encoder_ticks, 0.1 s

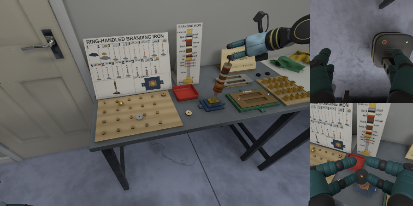R joints 50 79 -28 96 96 -60 82, 582 -402 1059, 75 32 -57, 35 -93 -6, 13, tips 19 -15 109, 19 14 109, -19 17 110, -19 -17 110. L joints 85 114 -105 143 -105 76 -59, 251 369 789, 0 0 -100, 0 -100 0, 112, tips 19 66 131, 19 -66 131, -19 -66 131, -19 66 131. Torso joints 600. Base. Head -12 45. Camera 131 -17 1303, 69 -15 -71, -21 -98 0
2619,2949,1735,3141,3136,1371,2983,13,19,-15,109,19,14,109,-19,17,110,-19,-17,110,3011,3342,850,3680,852,2916,1378,112,19,66,131,19,-66,131,-19,-66,131,-19,66,131,600,0,0,2048,1912,2559

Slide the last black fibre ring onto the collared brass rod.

2607,2955,1733,3144,3141,1384,2980,13,19,-15,109,19,15,109,-19,-3,93,-19,3,94,3011,3343,850,3680,852,2916,1378,112,19,66,131,19,-66,131,-19,-66,131,-19,66,131,600,0,0,2048,1913,2559
